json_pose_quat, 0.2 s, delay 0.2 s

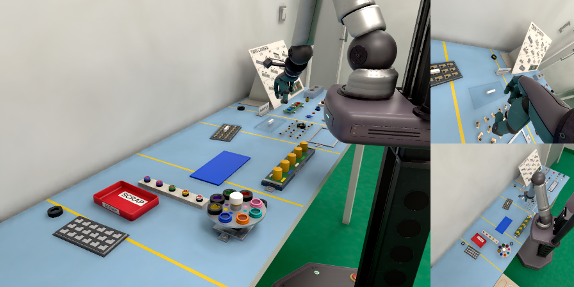R 281 -346 126, 1 -3 -100, 33 -94 3, 29, tips 16 16 107, 16 77 108, 6 44 74, -10 40 66, -21 39 59. Base. Camera 278 955 517, 18 -90 -41, -98 -19 0
{"arm": {"position": [0.281, -0.346, 0.126], "rotation": [0.015, 0.986, 0.168, 0.005], "gripper": 0.029, "thumb": [0.016, 0.016, 0.107], "index": [0.016, 0.077, 0.108], "middle": [0.006, 0.044, 0.074], "ring": [-0.010, 0.040, 0.066], "little": [-0.021, 0.039, 0.059]}, "base": [0.000, 0.000, 0.000]}

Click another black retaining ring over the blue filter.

{"arm": {"position": [0.190, -0.418, 0.073], "rotation": [0.018, 0.996, 0.090, 0.005], "thumb": [0.015, 0.016, 0.107], "ring": [-0.010, 0.040, 0.065], "little": [-0.021, 0.039, 0.060]}}
